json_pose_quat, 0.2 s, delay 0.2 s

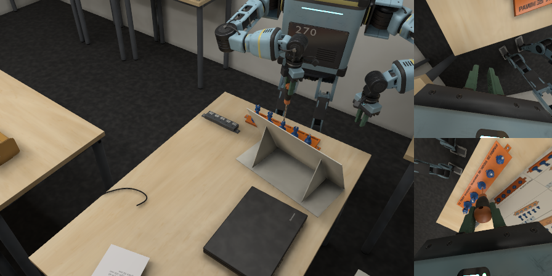R 394 -45 994, 0 0 -100, 82 57 0, 31. L 328 277 865, 0 0 -100, -71 -71 1, 21. Base. Camera 1688 98 1898, -67 -27 -69, -37 93 0
{"right": {"position": [0.394, -0.045, 0.994], "rotation": [0.001, 0.462, 0.887, 0.000], "gripper": 0.031}, "left": {"position": [0.328, 0.277, 0.865], "rotation": [0.003, 0.924, -0.382, -0.001], "gripper": 0.021}, "base": [0.000, 0.000, 0.000]}

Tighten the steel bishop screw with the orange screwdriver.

{"right": {"position": [0.391, -0.047, 0.990], "rotation": [0.000, 0.443, 0.896, 0.008], "gripper": 0.000}}
